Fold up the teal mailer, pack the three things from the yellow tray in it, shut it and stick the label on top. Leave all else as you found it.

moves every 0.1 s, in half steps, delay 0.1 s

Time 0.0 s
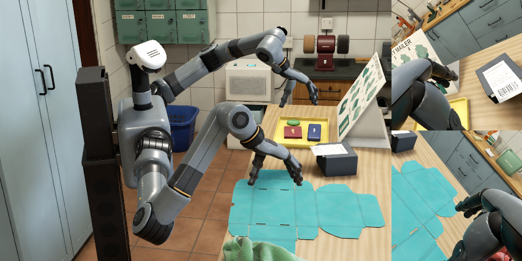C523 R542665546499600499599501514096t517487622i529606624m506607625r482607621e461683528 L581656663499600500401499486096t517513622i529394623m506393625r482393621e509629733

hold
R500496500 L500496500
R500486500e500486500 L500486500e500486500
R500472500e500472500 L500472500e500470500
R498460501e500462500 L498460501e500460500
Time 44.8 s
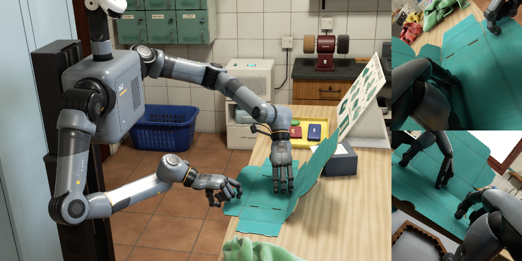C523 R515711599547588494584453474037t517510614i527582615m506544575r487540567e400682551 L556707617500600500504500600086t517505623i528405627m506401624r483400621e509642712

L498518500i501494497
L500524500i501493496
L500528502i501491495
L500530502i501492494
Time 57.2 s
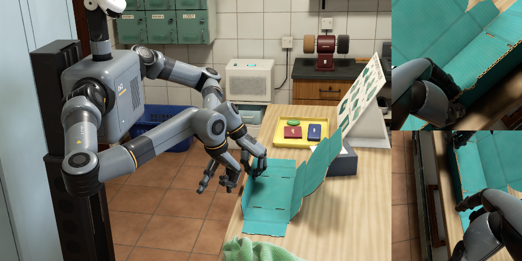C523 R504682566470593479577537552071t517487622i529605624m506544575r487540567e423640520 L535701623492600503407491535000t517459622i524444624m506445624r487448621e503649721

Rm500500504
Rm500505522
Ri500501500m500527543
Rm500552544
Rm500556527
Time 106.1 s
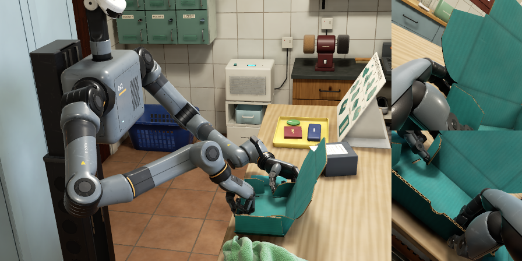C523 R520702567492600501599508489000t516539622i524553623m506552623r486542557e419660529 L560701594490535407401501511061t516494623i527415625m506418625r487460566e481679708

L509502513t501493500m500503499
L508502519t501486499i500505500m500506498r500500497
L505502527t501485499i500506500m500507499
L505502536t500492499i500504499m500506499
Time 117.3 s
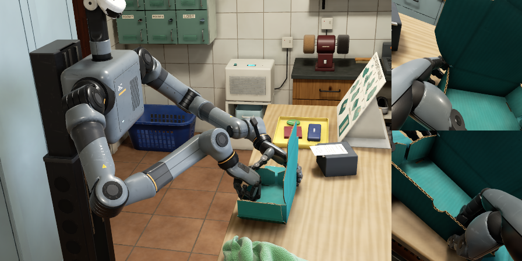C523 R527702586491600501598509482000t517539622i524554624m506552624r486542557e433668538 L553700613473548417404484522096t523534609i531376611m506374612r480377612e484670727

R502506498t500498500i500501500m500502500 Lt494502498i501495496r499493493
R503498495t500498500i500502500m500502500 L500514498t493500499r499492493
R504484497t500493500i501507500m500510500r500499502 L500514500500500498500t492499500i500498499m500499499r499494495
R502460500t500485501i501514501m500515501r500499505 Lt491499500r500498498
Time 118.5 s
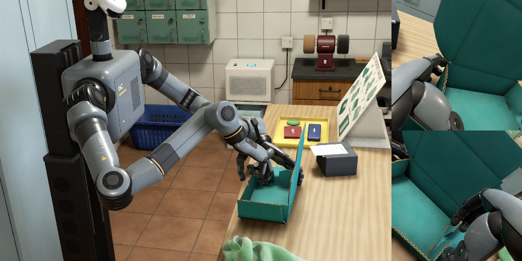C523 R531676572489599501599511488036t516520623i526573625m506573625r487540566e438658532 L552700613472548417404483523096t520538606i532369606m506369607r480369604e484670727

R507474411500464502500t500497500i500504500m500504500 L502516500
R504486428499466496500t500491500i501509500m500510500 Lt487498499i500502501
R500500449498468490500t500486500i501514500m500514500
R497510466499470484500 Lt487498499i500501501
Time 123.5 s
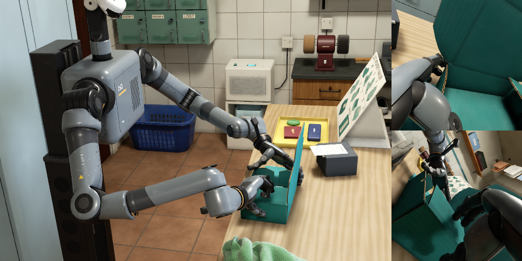C523 R539693568559575530529446579056t517511624i527584625m506584625r487540567e419676542 L552699612472548417404482522096t517537606i532370606m506369607r480370604e484670727

R506514509485500505500t502526495i499485498m500487497r500500497
R505514505481500506500t501514497i499490499m500492499r500500497
R505512505479500508500t499488502i500501501m500501502r500500503
R505512505479500508500t500484503m500504503 Lt489497501
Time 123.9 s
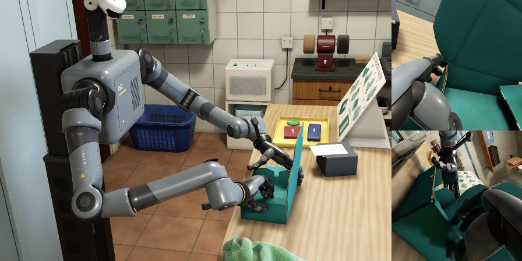C523 R540695569556580521530457585025t517531621i526574624m506571622r487540563e420674540 L552699612472548417404482522096t517537606i532370606m506369607r480370604e484670727

R505514505481500508500t500489503m500501502
R504516501481500508500t500503500i500498500m500499500r500500501
R504516499481500506500t500510499i500496499m500497499r500500498 Li500500501
R504516499483500505500r500500497 Lt489497500
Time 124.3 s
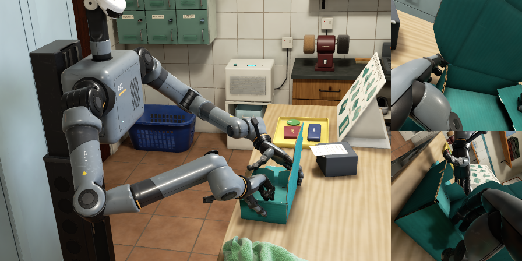C523 R540697570552585509532471590039t517519624i526576625m506573625r487540567e422671538 L552699613472548417404482522096t517537606i532371606m506369607r480370604e484670727

R504516499483500507500i500497500
R504514499483500507500r500500498
R504512499485500505500t500502499i500497500m500498500
R502512500485500505500t500502500i500496500 Li500501500
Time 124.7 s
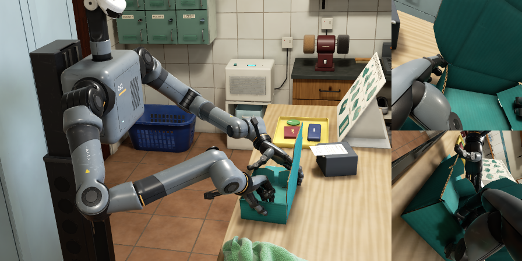C523 R540699570549587498533484593029t517527623i526574624m506572624r487540564e424670537 L552699613472548417404482522096t517537606i532370607m506369607r480370604e484670727

R502510498485500507500t500502500
R503508495t500502500m500499500
R503506493495500503500t500502500i500497500m500499500
R501506494t500502500i500496500m500498500
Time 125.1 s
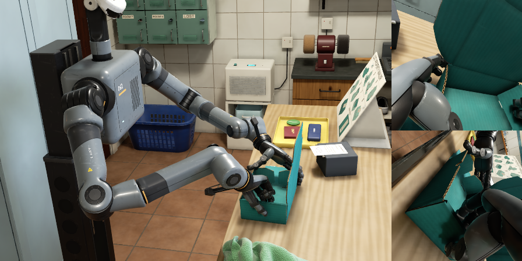C523 R540700570546588490534494594025t517529623i526572624m506570624r487540563e426668536 L552699613472548417404482522096t517537606i532371607m506369607r480370604e484670727

R501504494496500501500t500502500
R502504491t500503499i500495499m500497499
R503504493498500502500t500504499i500494499m500497499
Rt500505499m500496499r500501499
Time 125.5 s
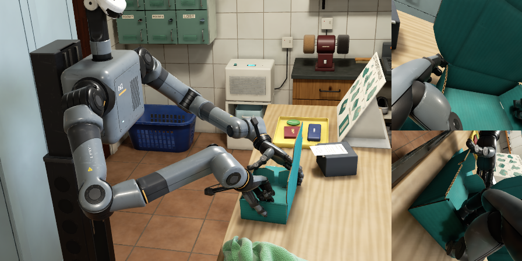C523 R539701569545588487533496594021t517532622i526571625m506569624r487540563e426668536 L552699613472548417404482522096t517537606i532371607m506369607r480370604e484670727

Rt501505499i500494499
R504502499t501505499i499494499m500496500 L504502499500500500500
Rt501506498i499492498m500495499r500500499 Li500500499
Rt501507498m500494499 Lt492497501
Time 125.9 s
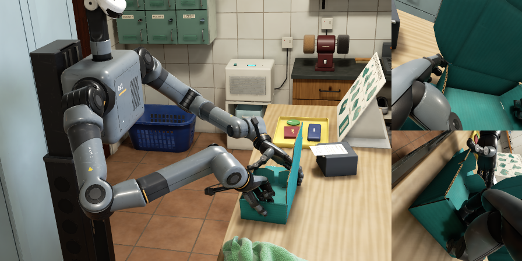C523 R539701569545589487534497594017t517534622i526569625m506567624r487541562e426668536 L552699612471548417404480522096t514537606i532371607m506369607r480370604e485669727

R502502498t501509497i499492498r500500499 Lt495497501
Rt501510497m500494498 Lt496497501
R501502496t501512496i499491498r500500499 Lt497497501i500499500
R499502494498500500500m500493498 Lt497498501
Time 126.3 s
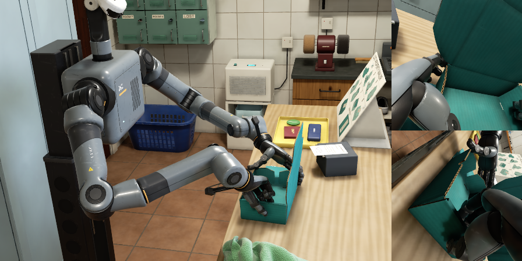C523 R540701569545589487534497594016t517534622i525568624m506566624r487541561e426668536 L552699612471548417404480522096t513536606i532371606m506369607r480370604e485670727

R498502492496500501500t501513496i499491498m500493498r500500499 Lt498498501
Rt501514496i499490498r500500499 Li500500501
Rt501514495i499489497m500492497r500501498 Lt498499501
Rt501515494i499488497m500491496 Lt498499500
Rt502516494 Lt498499500i500501500
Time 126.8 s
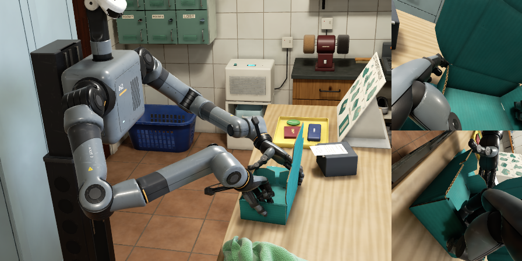C523 R539701568545588486533498594015t517536622i525568625m506566624r487542560e426667535 L552699612471548417404481522096t515536607i532369606m506369607r480370604e484670727

Rt502517493m500490496 Lt498499500
Rt502518493i499487496 L500506500t498500500
Rt502519492m500489496 Lt498500500
Rt502520492i499486496 Lt498500500
hold
Rt502521491i499485496m500488495r500500499
R500500498t503522490
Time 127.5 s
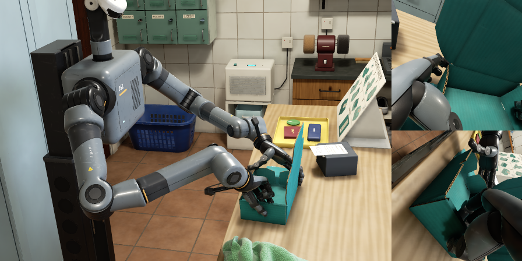C523 R539701568545588486533498594014t517536622i525568624m506565624r487542559e426667535 L552699612471548417404481522096t517537606i532370606m506369607r480370604e484670727

R500498500t503523490m500487495 Lt498500500
R500496502t503524489i499484495m500487494
R502494502r500500499
Rt502519493i499488497m500490496r500501499
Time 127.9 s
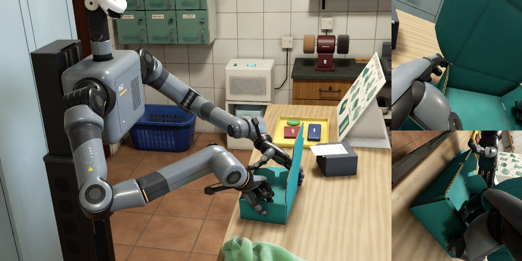C523 R539700568544588486534498594014t517536622i525567624m506565624r487542558e426667535 L552699612471548417404481522096t517537606i532370606m506369607r480370604e484670727

Rt502518493
hold
R500500500r500500499
hold
Lt497500499
Li500500501
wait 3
R498498502
Li500501500
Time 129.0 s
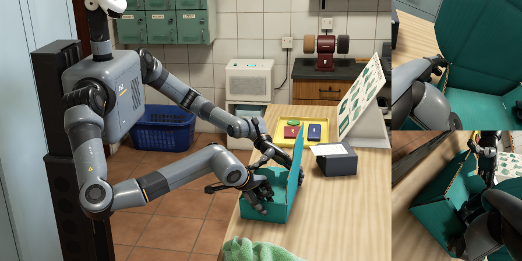C523 R539700568544588486534498594014t517536622i525567625m506565623r486543556e426667535 L552699612471548417404481522096t517537606i532369606m506369607r480370604e484670727

hold
Li500501500
Li500501500
hold
R500498500
R500496500
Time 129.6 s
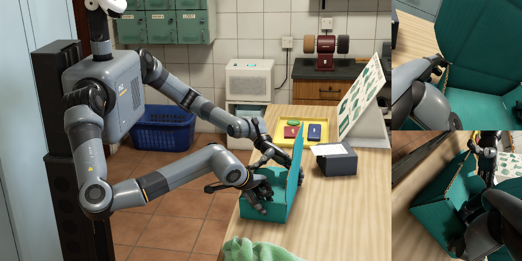C523 R539700568544588486534498594014t517535622i525567625m506564623r486543556e426667535 L552699612471548417404481523096t517537606i532371606m506369607r480369604e484670727

R500496500
R500496500
R500496500
Li500500501
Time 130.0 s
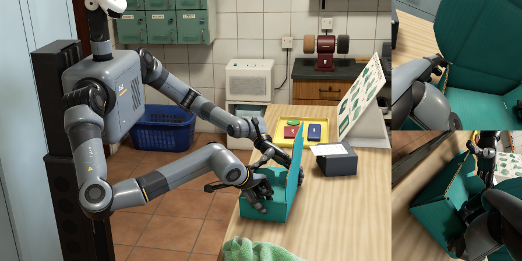C523 R539699568544588486534498594014t517536622i525567625m506564623r486543556e426667535 L552699612471548417404481523096t517537606i532371606m506369607r480369604e484670727

hold
Lt498499500
hold
hold
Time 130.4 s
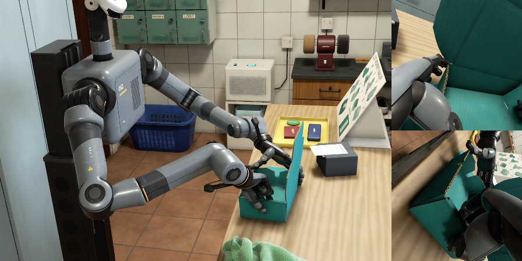C523 R539699568544588486534498594013t517536622i525566625m506564623r486543556e426667535 L552699612471548417404481523096t517537606i532370606m506369607r480369604e484669727

hold
R500498500
R500496500 Li500501500
R500494500
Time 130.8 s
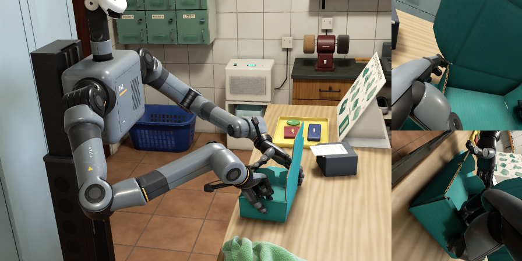C523 R539698568544588486534498594013t517536622i525566624m506564623r486543556e426667535 L552699612471548417404481523096t517537606i532370606m506369607r480369604e484670727

R500494500t502521492i499488497m500490497
hold
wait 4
R500502500t502518493i499489497
R500508500t502516494i499490497m500491496 Li500501501
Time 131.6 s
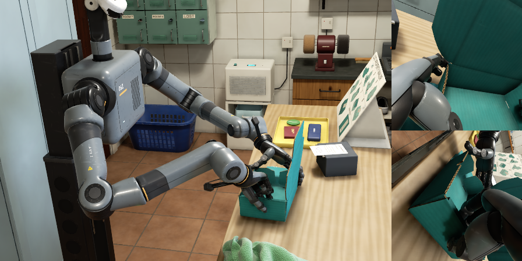C523 R539697568544588486534498594012t517536622i525566625m506564624r486543556e426667535 L552699612471548417404481523096t517537606i532370606m506369607r480369604e484669727

R500514500t502515494i499491497
R500514500t501515495m500493497
R500514500t501514495i500492498
R500514502
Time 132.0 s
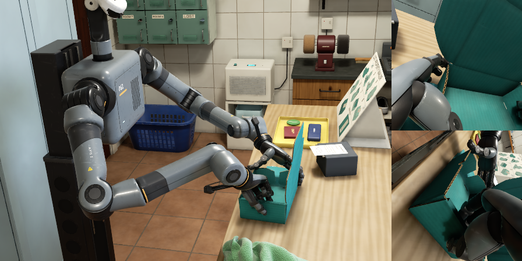C523 R539700568544588486534498594013t517535622i525565625m506563624r486543556e425667535 L552699612471548417404481523096t517537606i532370606m506369607r480369604e484670727

R500514502t501515495
R500520500t502518493i499491497m500493497
R500526500t502520492i499490497m500492497
R500530500t503521492
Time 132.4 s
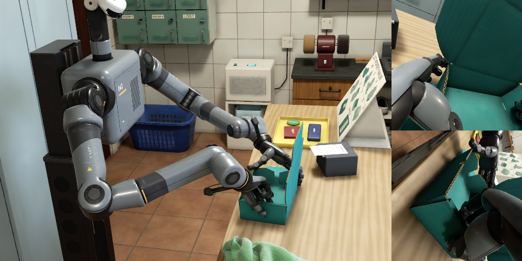C523 R539701568545588486534498594013t516535622i525565625m506563623r486543556e425668535 L552699612471548417404481522096t517537606i532370606m506369607r480369604e484670727

R500530500t503519493i499489497m500491497 L504504501
R500530500
hold
Lt498501499
hold
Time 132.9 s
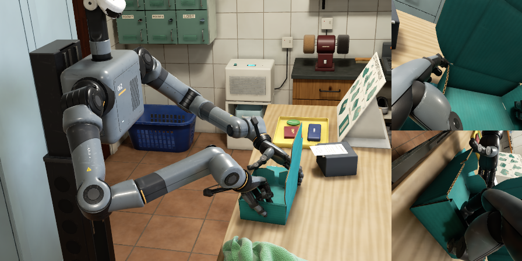C523 R539701568546587486534497594013t516535622i525564624m506563623r486543556e425668536 L552699612471548417404482522096t517536607i532370606m506369607r480369604e484670727

R504506499500500502500t505528488i499485495m500487495 Lt497501499
R500510500499500504500t505530486i499484494m500486494
R498512500t505531486i499483494
R496504501
R498500500
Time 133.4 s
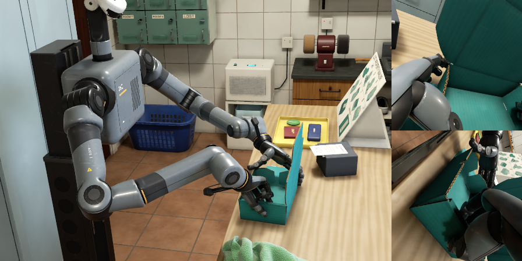C523 R539701568546588485534498594010t516536622i525563624m506562623r486543556e425668535 L552699612472548417404482522096t517537606i532371607m506369607r480369604e484670727

R500500502
R500498502t504527487m500487494 Li500500499
L500502498
hold
hold
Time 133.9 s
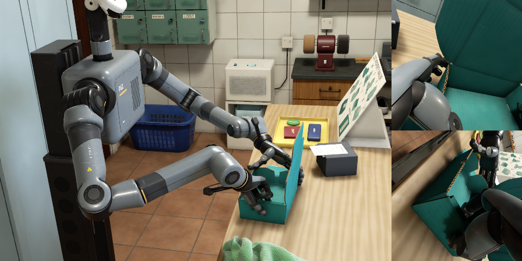C523 R538701568545588485534499594004t516540622i525559623m506560623r486543556e425667535 L552699612471548417404481522096t517537606i532370606m506369607r480369604e484670727

Li500500501
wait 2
R500502502t503524489i499489497m500488495
R500508500t503521490i499490497m500489495
R500514500t502520491i499491497m500490496
R500520500t502519492 L502504500i500501501
